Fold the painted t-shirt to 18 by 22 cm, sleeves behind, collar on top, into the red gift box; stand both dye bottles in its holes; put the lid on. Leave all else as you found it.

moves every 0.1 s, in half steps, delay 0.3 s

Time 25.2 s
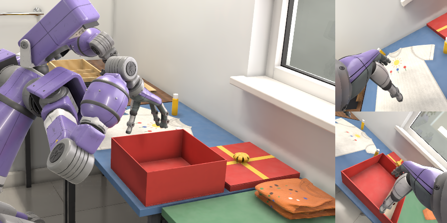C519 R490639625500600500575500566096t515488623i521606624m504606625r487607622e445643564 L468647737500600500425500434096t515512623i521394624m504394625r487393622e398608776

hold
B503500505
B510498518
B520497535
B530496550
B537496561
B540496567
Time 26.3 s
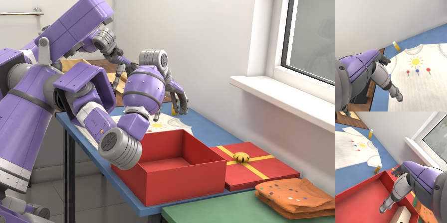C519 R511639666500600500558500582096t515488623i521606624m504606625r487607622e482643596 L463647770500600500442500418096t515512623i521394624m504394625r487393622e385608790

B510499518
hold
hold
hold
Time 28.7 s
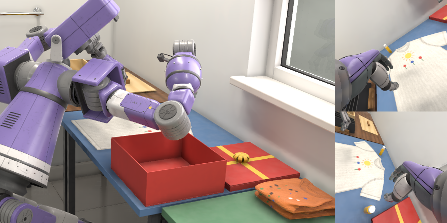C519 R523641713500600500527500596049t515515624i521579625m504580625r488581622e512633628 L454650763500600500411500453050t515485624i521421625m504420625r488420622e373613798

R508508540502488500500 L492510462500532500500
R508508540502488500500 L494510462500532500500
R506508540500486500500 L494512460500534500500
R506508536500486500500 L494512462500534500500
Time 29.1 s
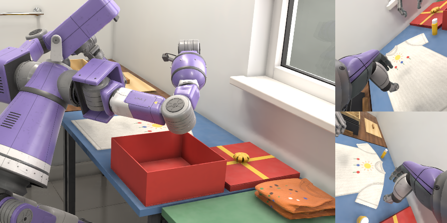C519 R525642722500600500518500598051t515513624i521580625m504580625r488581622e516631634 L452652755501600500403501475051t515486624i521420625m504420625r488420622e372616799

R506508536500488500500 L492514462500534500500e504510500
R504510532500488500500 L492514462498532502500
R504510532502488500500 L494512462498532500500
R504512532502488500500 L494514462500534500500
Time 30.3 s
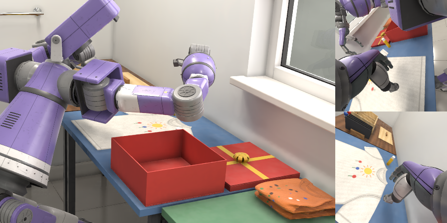C519 R528651743500600500491500600051t515513624i521580625m504580625r488581622e523626650 L448662731500600500411500546051t515486624i521420625m504420625r488420622e379627799

R500526520500490500500 L494520470500528500500e518510496
R502526518500490500500 L494520470500528500500e522514494
R502528516500490500500 L496520472500526500500e522516494
R500528516500490500500 L494522472500526500500
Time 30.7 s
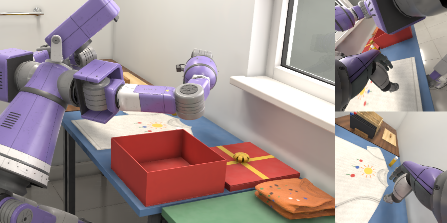C519 R528656747500600500483500598051t515513624i521580625m504580625r488581622e525626653 L447666724500600500423500564051t515486624i521420625m504420625r488420622e384630798

R500526516500492500500 L496520474500524500500
R500524512500492500500e504510512 L496518476500522500500e514510498
R500524510500492500500 L496518478500522500500e520514492
R500524510500492500500 L496516480500520500500
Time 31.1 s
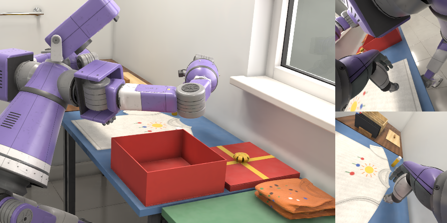C519 R528662751500600500476500597051t515513624i521580625m504580625r488581622e525627656 L446670718500600500436500577051t515486624i521420625m504420625r488420622e388634797

R498522510502494500500 L496516480498520502500
R498518508500494500500 L496514484500518500500
R498518506500494500500 L496514484500516500500
hold
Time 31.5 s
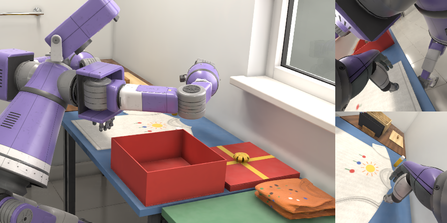C519 R528667753500600500471500596051t515513624i521580625m504580625r488581622e526629659 L445674714500600500449500586051t515486624i521420625m504420625r488420622e392637796

hold
hold
L500500500
hold
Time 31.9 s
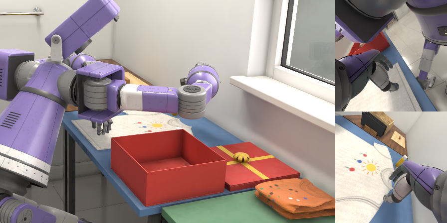C519 R528669754500600500468500595051t515513624i521580625m504580625r488581622e526629660 L445676712500600500455500589051t515486624i521420625m504420625r488420622e394639795

R500502500
R500506500
R500514500500498500500 L500504500
R498518500 L498506500
R498524500500498500500e500498496 L498510500
R498528500500498500500e500496498 L498512500
R500530500500496500500 L498516500
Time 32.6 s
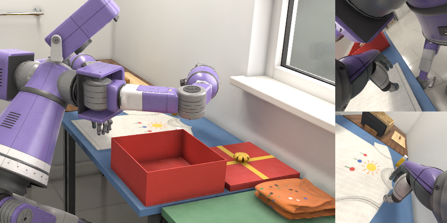C519 R528671754500600500467500594051t515513624i521580625m504580625r488581622e526629660 L445676712500600500455500589051t515486624i521420625m504420625r488420622e394639795

R500532500500496500500 L498520500
R498532500500496500500 L498522500
R498532500 L498522500
R500530500500498500500 L500522500
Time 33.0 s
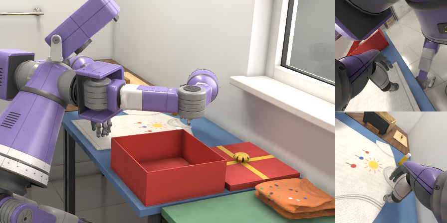C519 R528677754500600500465500594051t515513624i521580625m504580625r488581622e526629660 L444679712500600500455500589051t515486624i521420625m504420625r488420622e393641795

R500526498 L500520500
R500520500 L500518500
R500514500 L500514500
R500510500 L500510500
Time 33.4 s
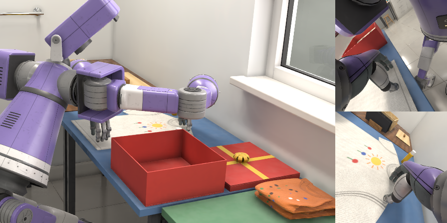C519 R528684754500600500464500593051t515513624i521580625m504580625r488581622e526630660 L444684712500600500455500589051t515486624i521420625m504420625r488420622e392644794

Rm500501500
hold
Lm501499500
Rm500501501
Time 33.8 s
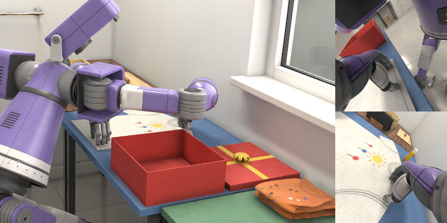C519 R528686754500600500464500593051t515513624i521580625m504579625r488581622e526631660 L444686712500600500455500589051t515486624i521420625m504420625r488420622e392646794

Rt500505500i500495500m500496500r500495500 Lt500495500i500505500m500504500r500505500
L500504500
Rt500505500i500495500m500495500r500495500 Lm500504500r500505500
Rt500505500i500495500m500496500r500495500 Lt500496500i500505500m500504500r500505500
Ri500495500m500496500r500495500 Lt500496500i500505500m500504500r500505500
Rt500504500i500495500m500496500r500495500 Li500505500m500504500r500505500
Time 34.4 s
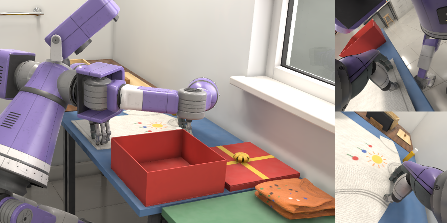C519 R528686754500600501464499593045t515516624i521576625m504576625r488576622e526631660 L444686712501600500455501589045t515483624i521424625m504424625r488424622e392646794

Rt500504500i500495500m500496500r500495500 Lt500496500i500505500m500504500r500505500
Rt500505500i500495500m500496501r500495500 Lt500496500i500505500m500504500r500505500
Rt500505500i500495500m500496501r500495500 Lt500496500i500505500m500504500r500505500
Rt500505500i500494500m500495500r500495500 Lt500496500i500505500m500504500r500505500
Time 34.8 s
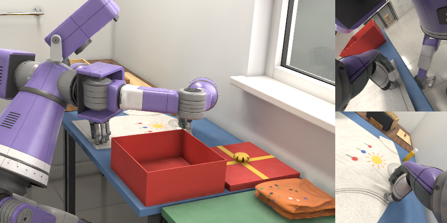C519 R528686754500600500464500593037t515519624i521571625m504571625r488570622e526631660 L444686712500600500455501589037t515480624i521428625m504428625r488430622e392646794

Rt500505500i500494500m500495500r500495500 Lt500495500i500505500m500504500r500505500
Rt500505500i500494500m500495500r500495500 Lt500495500i500505500m500504500r500505500
Rt500506500i500494500m500495500r500495500 Lt500495500i500505500m500504501r500505500
Rt500506500i500494500m500495500r500495500 Lt500495500i500505500m500504501r500505500
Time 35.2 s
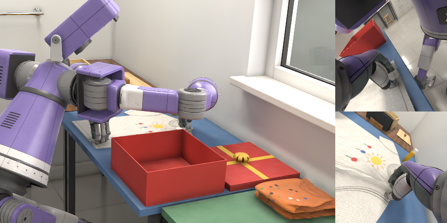C519 R528686754500600501464499593027t515524625i521566626m504565625r488563622e526631660 L444686712500600500455500589028t515477624i521434625m504433625r488437622e392646794

Rt500506500i500493500m500495500r500494500 Lt500495500i500505500m500504500r500505500
Rt499506500i500493500m500495500r500494500 L500506502t501494500i500506500m500505500r500506500
Rt499506500i500493500m500495500r500494500 Lt501494500i500506500m500505500r500506500
Rt499507499i500492499m500495500r500494500 Lt501494500i500506500m500505500r500506500
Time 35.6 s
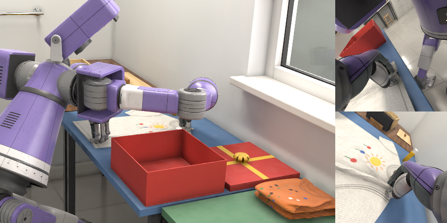C519 R528685754500600500464499593015t516529625i521559626m504559625r488557622e526631660 L444686712500600500455500589018t514472625i521439626m504438625r488443622e392646794

Rt500507499i500492498m500495500r500494500 Lt500493500i500506500m500505500r500506499
Rt500507500i500493498m500495500 Lt500493499i500506499m500505500r500505499
Rt500502500m500495500 Lt500492499i500507498m500505500
Rt500502499i500498499m500494499 Lt500495499m500506500
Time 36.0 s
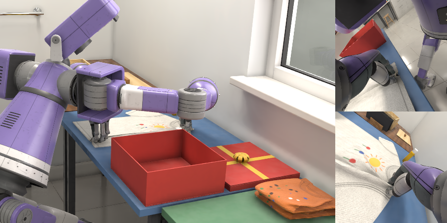C519 R527685754500600501464499593003t515534625i521552626m504553626r488550622e526631660 L444686712501600500455500589007t515467625i521446626m504444625r487449622e392646794

Rt501514495i499492497m500495497 Lt500497499m500506500
Rt503532487i498483493m501492495 Li500501500m500506500r500501500
Rt506546476i497474487m501488492 Lt502479493i499510496m501505497
Rt507548472i497471485m501486492 L500506502t505462483i498519491m501508494
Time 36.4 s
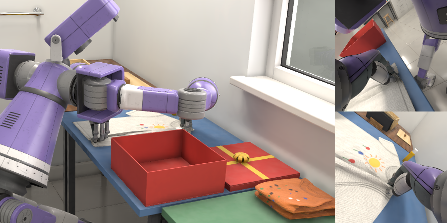C519 R527685754500600500463500593002t515534625i522551626m504550626r488547622e526631660 L444686712501600500455500589002t514466625i521449626m504449626r487452622e392646794

Lt507451472i497526485m501512491
Lm501513492
hold
hold
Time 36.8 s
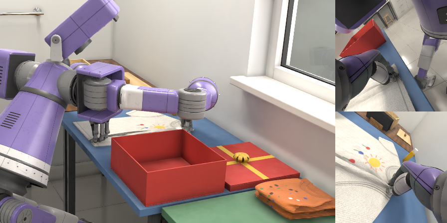C519 R528685754500600500464500593000t515536625i521550625m505552626r488547622e526631660 L444686712501600500455500589000t515464625i521449626m504449625r487453622e392646794

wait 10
R500500500 L498498500
R500492500 L498490502
R500484504 L498482502
R498476506 L496476504
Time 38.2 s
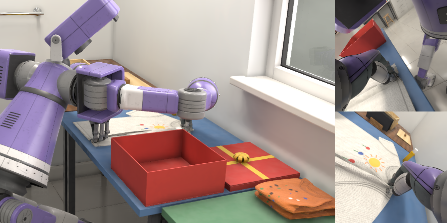C519 R528685754500600500464500593000t515536625i521550626m505552626r488547622e526631660 L444686712500600500455500589000t515463625i521449626m506449626r487453622e392645794

R498474508 L494474506
R498474510 L494472508
R496474512 L494474510
R494474514 L492474512
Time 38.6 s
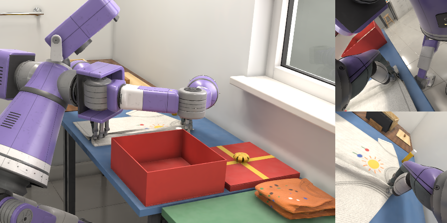C519 R527682755500600500464500593000t515536625i521550626m505552626r488547622e527630661 L443682713500600500455500589000t515463625i521448626m506449626r487453622e391643795

R492476516 L490478516
R492480516 L490480516e482482508
R494482516 L492484514
R494486514 L494486512
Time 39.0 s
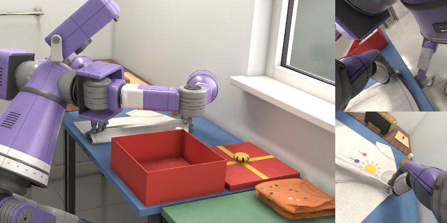C519 R526677757500600500463500593000t515536625i521550626m505552626r488547622e527628663 L442676715500600500455500589000t515463625i521448626m506449626r487453622e389640796

R496492510 L496492508
hold
hold
L500500500
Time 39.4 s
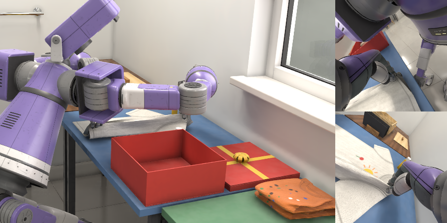C519 R525673760500600500464500593000t515536625i521550626m505552626r488547622e527627666 L440673718500600500455500589000t515463625i521448626m506449626r487453622e386637798

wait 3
R498492504 L496494506
R496486510 L494486510
R492480516 L492480516
R490478518 L492476518
